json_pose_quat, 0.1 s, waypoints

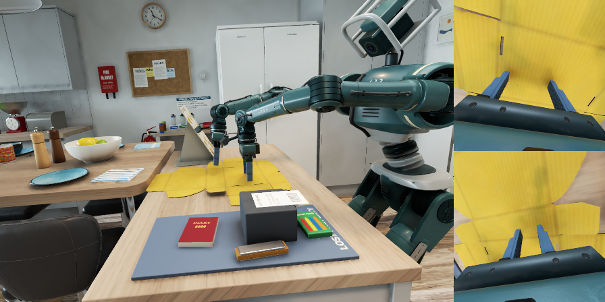R 659 -123 44, 14 22 -97, 1 -97 -22, 31. L 544 -8 23, 0 1 -100, -1 -100 -1, 80. Base. Camera 663 895 328, -5 -97 -23, -100 7 -6
{"right": {"position": [0.659, -0.123, 0.044], "rotation": [0.112, -0.991, 0.002, -0.070], "gripper": 0.031}, "left": {"position": [0.544, -0.008, 0.023], "rotation": [0.004, -1.000, 0.005, -0.001], "gripper": 0.080}, "base": [0.000, 0.000, 0.000]}

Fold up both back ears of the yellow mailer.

{"right": {"position": [0.668, -0.153, 0.056], "rotation": [0.024, -0.997, 0.004, -0.067], "gripper": 0.027}, "left": {"position": [0.543, -0.009, 0.003], "rotation": [-0.001, -1.000, 0.006, 0.001]}}
